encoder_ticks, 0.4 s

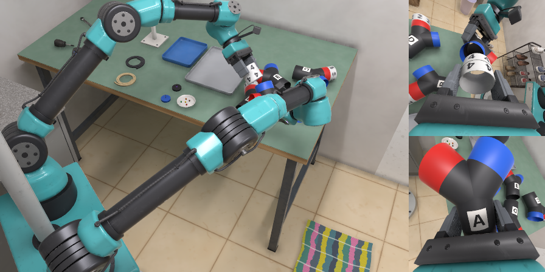R joints -6 64 46 39 70 49, 807 -43 150, 1 84 -55, 84 29 46, 61. L joints -5 51 58 38 67 109, 775 92 239, 8 -82 -57, -90 -31 32, 59. Camera 35 -765 1109, 37 57 -73, 83 -55 -1
1983,2774,2575,2494,2847,2609,61,1987,2627,2708,2475,2812,3289,59

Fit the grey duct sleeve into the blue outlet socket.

1976,2778,2566,2466,2862,2519,52,1989,2671,2643,2479,2889,3272,50
